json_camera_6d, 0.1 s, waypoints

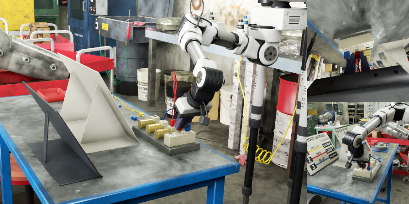R 91 75 1369, -33 63 70, -86 10 -49, 15. Base. Camera 527, 3 -96 -27
{"arm": {"position": [0.091, 0.075, 1.369], "rotation": [0.380, 0.769, -0.513, -0.864, 0.097, -0.494], "gripper": 0.015}, "base": [0.000, 0.000, 0.000]}

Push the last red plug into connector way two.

{"arm": {"position": [0.091, 0.076, 1.369], "rotation": [0.382, 0.767, -0.515, -0.864, 0.098, -0.494], "gripper": 0.008}, "base": [0.000, 0.000, 0.000]}
